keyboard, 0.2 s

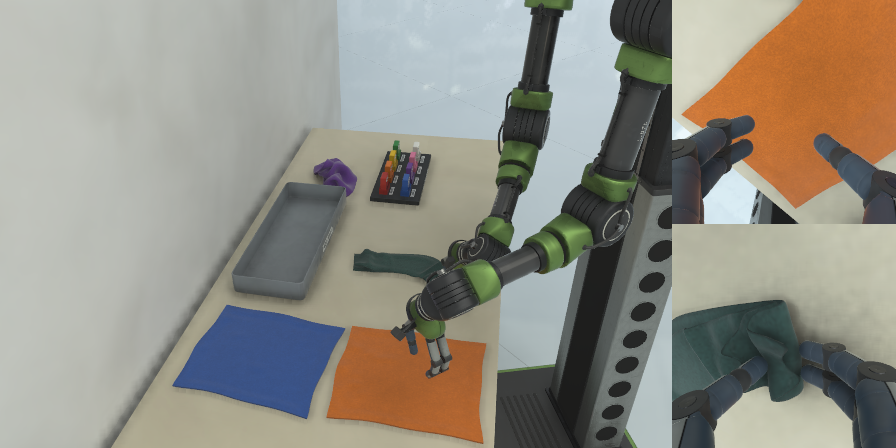R 260 1056 1282, -12 95 28, 37 31 -88, 28, tips 0 -23 145, 12 22 146, -12 22 146. L 144 964 936, 0 100 0, -51 0 86, 52, tips 0 35 145, 12 -34 147, -12 -34 147. Base. Camera 1080, -2 55 83, 100 4 0

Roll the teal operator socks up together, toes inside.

R> f1 w1 k2 l1 L> x1
